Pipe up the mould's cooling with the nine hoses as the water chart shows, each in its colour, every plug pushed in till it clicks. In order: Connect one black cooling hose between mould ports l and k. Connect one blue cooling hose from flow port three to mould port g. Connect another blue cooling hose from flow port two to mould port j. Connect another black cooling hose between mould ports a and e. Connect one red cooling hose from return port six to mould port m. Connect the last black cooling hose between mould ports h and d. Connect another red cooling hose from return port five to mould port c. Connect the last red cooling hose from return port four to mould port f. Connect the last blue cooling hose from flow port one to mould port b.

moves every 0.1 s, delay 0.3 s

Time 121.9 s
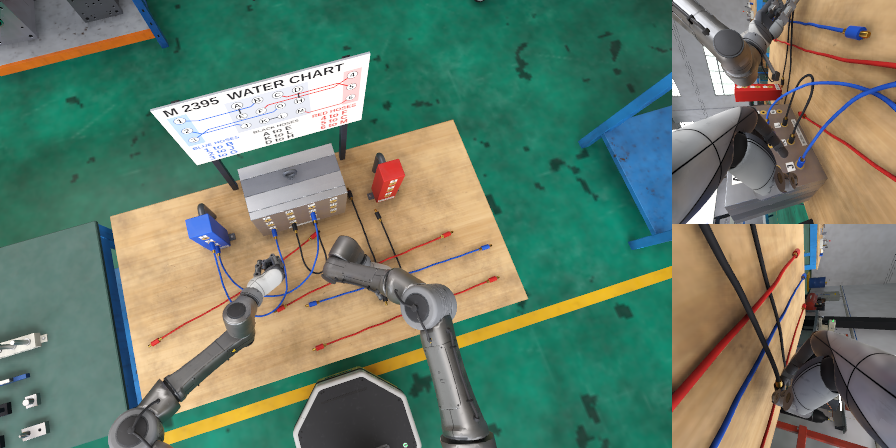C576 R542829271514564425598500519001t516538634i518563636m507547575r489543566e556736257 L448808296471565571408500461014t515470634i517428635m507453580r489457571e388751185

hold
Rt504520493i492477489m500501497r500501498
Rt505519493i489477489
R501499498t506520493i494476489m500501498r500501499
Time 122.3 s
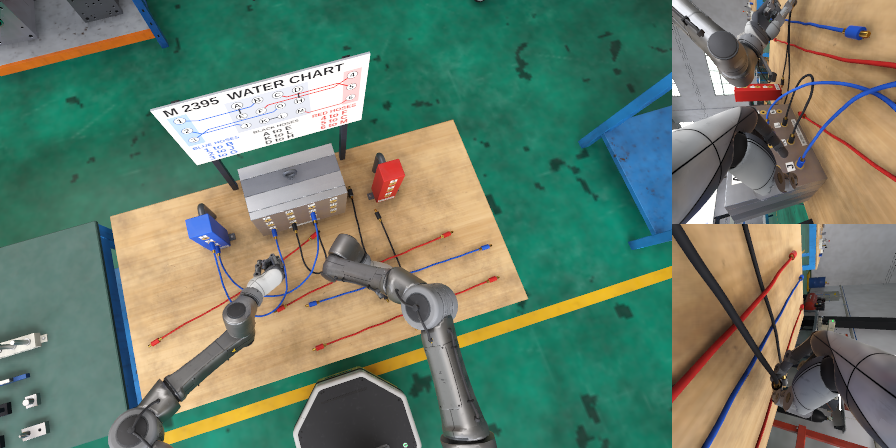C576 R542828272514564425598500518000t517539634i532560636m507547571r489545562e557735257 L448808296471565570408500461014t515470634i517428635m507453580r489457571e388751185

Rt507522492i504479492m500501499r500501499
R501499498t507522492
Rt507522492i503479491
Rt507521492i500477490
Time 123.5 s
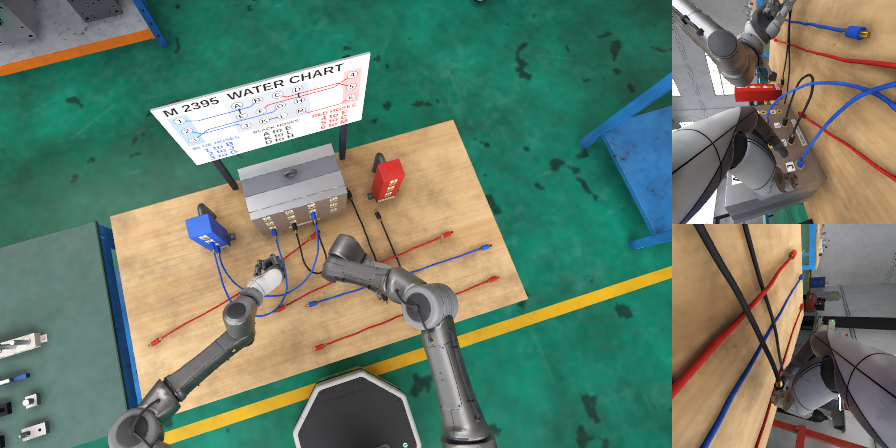C576 R542828271514564425598500518002t516537634i518563636m507549568r489546560e557735257 L448808296471565570408500461014t515470634i517428635m507453580r489457571e388751185

Rt509521492
Rt509521492
Rt509521492
Rt509521492
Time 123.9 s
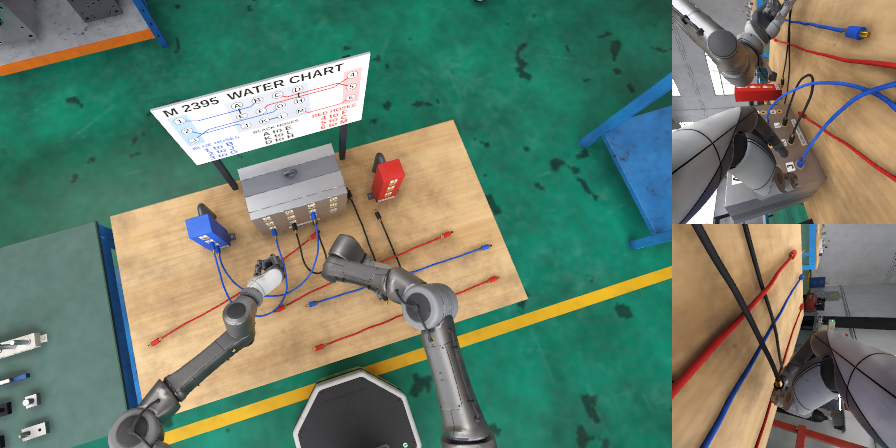C576 R542828271514564425598500518002t516538634i519563636m507549568r489546560e557735257 L448808296471565570408500461014t515470634i517428635m507453580r489457571e388751185

Rt509521492 L502499499
R504499496500496500500t509521492 L507497501
R508499493500491500500t510521492 L514495503
R512499491501487501500t510521492 L521493505
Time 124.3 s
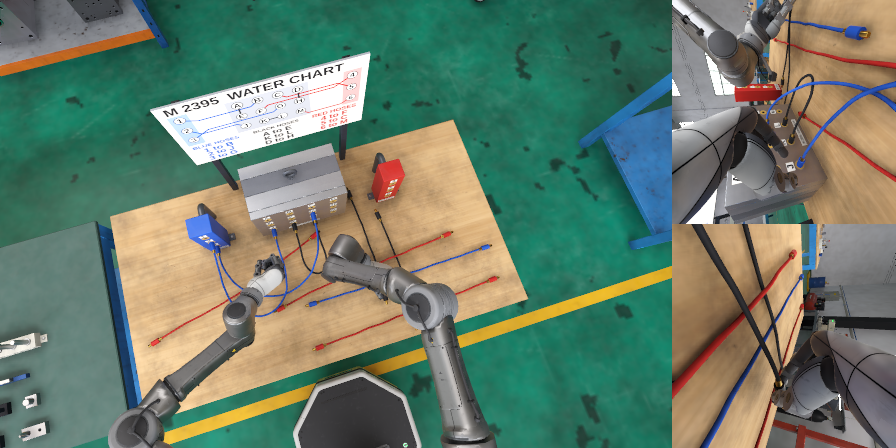C576 R542828271514564425598500518002t516538634i519563636m507549568r489546560e557735257 L448808296471565570408500461014t515470634i517428635m507453580r489457571e388751185

R516499488500484501500t510521492 L527492506
R517499487500483500500t510526490i503473488 L528491507500499501500
R516498488501482500500t511530487i505469485e503487500 L529492507
R516497488500482500500t511534484i506465482e501485499 L528493507501500500500
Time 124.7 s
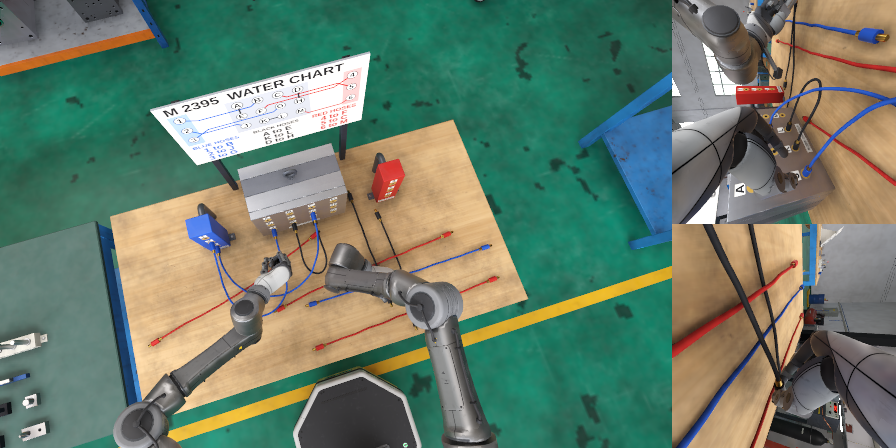C576 R546828268525564428594500533002t516538634i519563636m507549568r489546560e559731258 L455806298471565571408500461014t515470634i517428635m507453580r489457571e391751188

R515496488500482500500t511538481i507462479e502486499 L528494506
R515495490501482500500t512541477i510459476 L528494507
R516494491500483500500t512543476i510458474 L529496507
R516491491500483500500t512542476 L529497507
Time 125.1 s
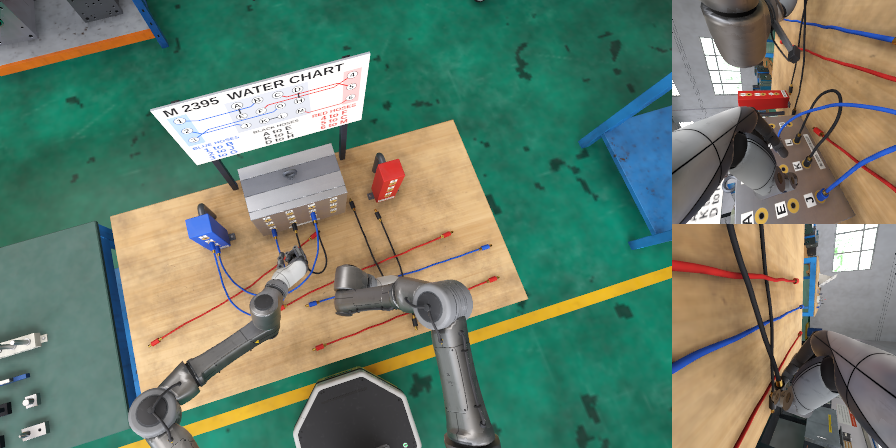C576 R554827264544564437582500558002t517538634i517563636m507549568r489546560e561724258 L467803302470564570408500461014t515470634i517428635m507453580r489457571e397750196

R516490492500482500500t512541477 L529497507
R516488493500482500500t511540477e515491500 L528498508
R515488494500483500500t511539478i511455473e522496501 L528500508
R514489496500483500500t511539478e518495500 L528501508
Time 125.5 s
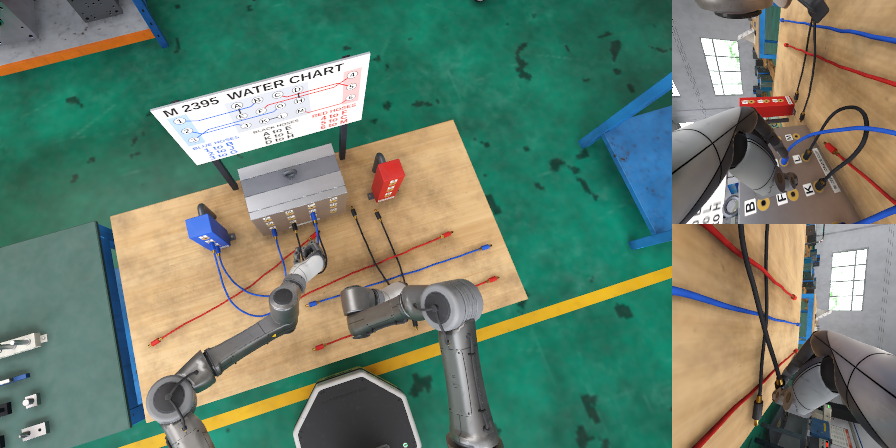C576 R561824261559565452563500578000t517540633i517565636m507549568r489546560e564717257 L480802305470564571408500461014t515470634i517428635m507453580r489457571e406751203

R513491498500482499500t511539478 L527501509
R510493501501482500500t511539478 L526502510
R508496502500483500500t511539478e515500500 L526503510
R507499504500483500500t511539479e521507501 L526505511
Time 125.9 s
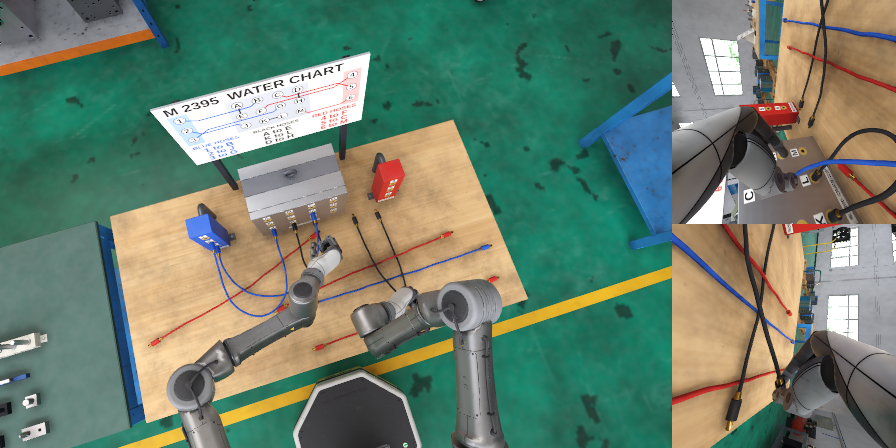C576 R568819260570565470539500592000t517540633i517565636m507549568r489546560e572713257 L492802310470564570408500461014t515470634i517428635m507453580r489457571e416753209

R506501507500482500500t511539479e519508501 L525506512
R505504509500482500500t511539479e519509501 L524507513
R503506510501482500500t511539479e521514501 L522508513
R501508512501482500500t510538479e523518500 L521511512
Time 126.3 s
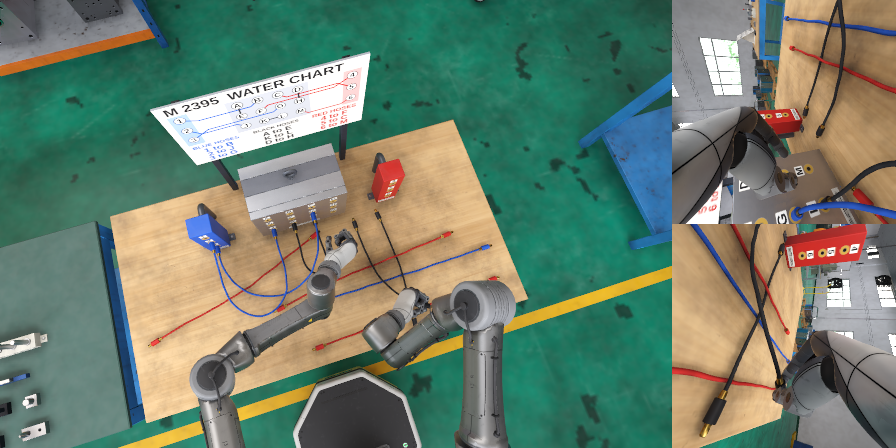C576 R572818263576565490513500599000t517540633i517565636m507549568r489546560e579712257 L504805315470564570408500461014t515470634i517428635m507453580r489457571e428755215

R500510514500482500500t510538479e523518499 L520514512
R501510514500482500500t510538479i511454472e525516498 L516519509
R501510514501482501500t510538479e526514497 L511522506
R500509513501483501500t510538479e525513496 L505523502
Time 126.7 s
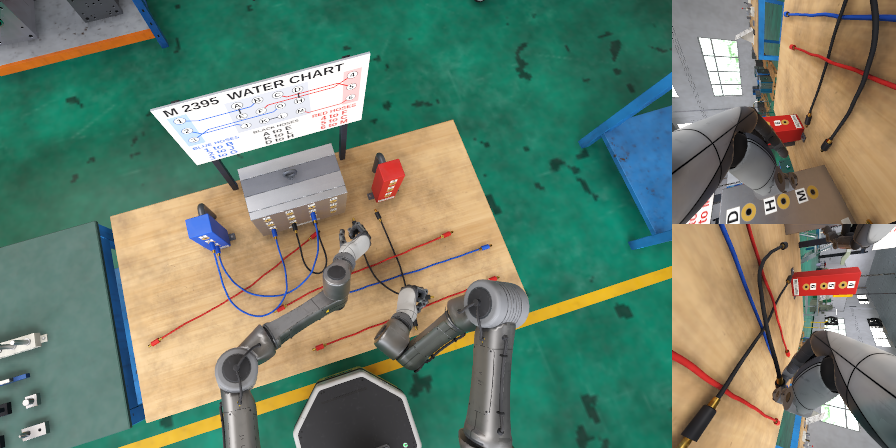C576 R573822269576564511485500599000t517541633i517565636m507549568r489546560e588717257 L514809322470564570408500461014t515470634i517428635m507453580r489457571e441758218

R501508511500485500500t510538479e525512495 L500522499
R501505509500489500500t510538479e521509495 L498517498
R500504506501493500500t510538479e516507497 L499510499
R500502502501496500500t510536481i511456474e510506498 L499504498
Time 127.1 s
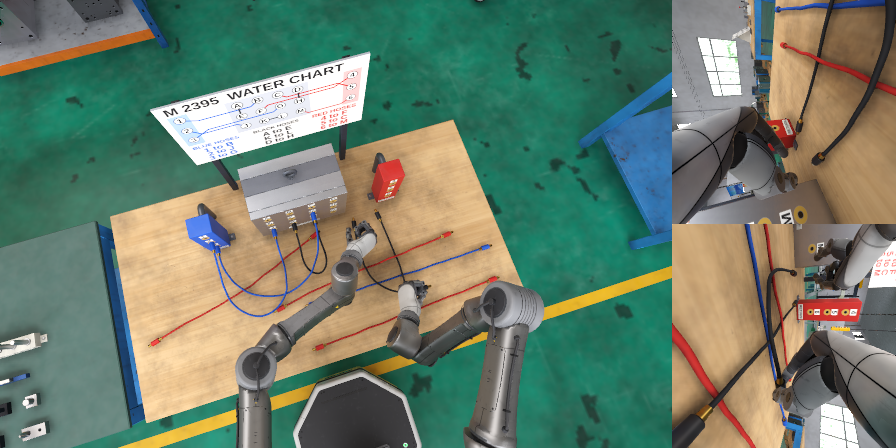C576 R573826276570564530460500592000t517541633i517565636m507549568r489546560e598723256 L518820324470564570408500461014t515470634i517428635m507453580r489457571e451765218

Rt509529487i508462481m500500499r500501499e505503499 L499500498
R500499499500500501500t508521491i506469486m500501498
Rt508516494i504475490
Rt508517494m500499500
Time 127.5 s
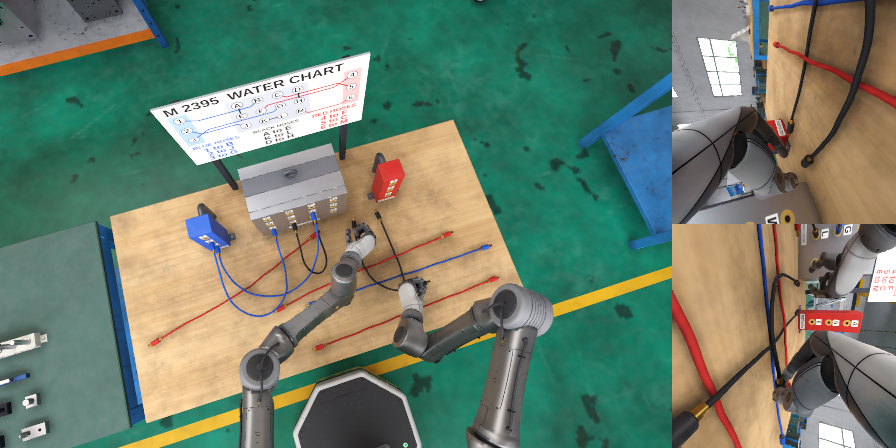C576 R573828279567564537452500588000t517541633i517565636m507549568r489546560e605726254 L518824324470564571408500461014t515470634i517428635m507453580r489457571e453769217

Rt508518494m500499501r500500501
R499498500t508519494 L498499499
R498498500t509520493i504477491
Rt509520493 L498498498
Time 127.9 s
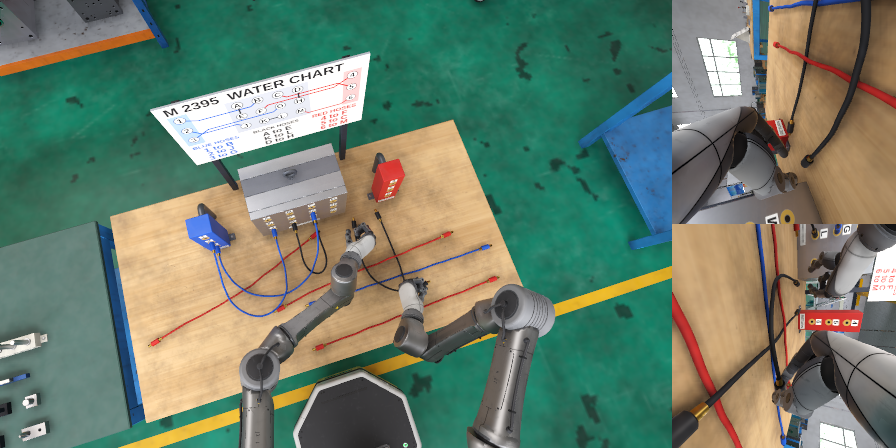C576 R573828279567565537452500588002t517538634i517564636m507549566r489547559e606726254 L518824324470564571408500461014t515470634i517428635m507453580r489457571e453770217

Rt509520493
Rt509520493m500500501
Rt509520493
Rt509520493
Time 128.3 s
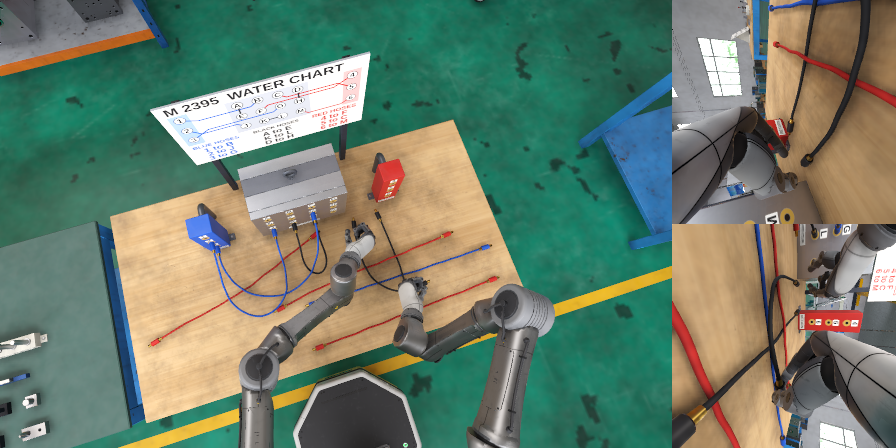C576 R573828279567565537452500588002t516538634i517564636m507549567r489547560e606726254 L518824324470564571408500461014t515470634i517428635m507453580r489457571e452770217

Rt509520493 L499500500500501500500
Rt509520493 L499503503500505500500
Rt509520493 L499506506500510500500
R499499499t508520493 L499509508500514500500
Rt508520493 L499512508500515500500
Rt508520493 L499515507500512500500
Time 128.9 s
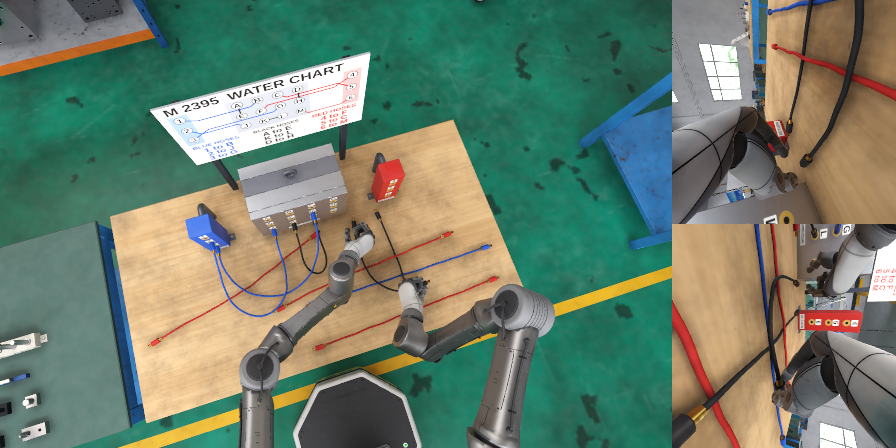C576 R573828279567565537452500588002t516538634i517564636m507549568r489547560e605726254 L518825326474564572406500466014t515470634i517428635m507453580r489457571e453769217

Rt508520493 L499514504500508499500t501497500i500503500
Rt508520493 L499512500t501495500i500505500
Rt508520493 L499509497t501495500i500505500
Rt508520493 Lt501495500i500505500
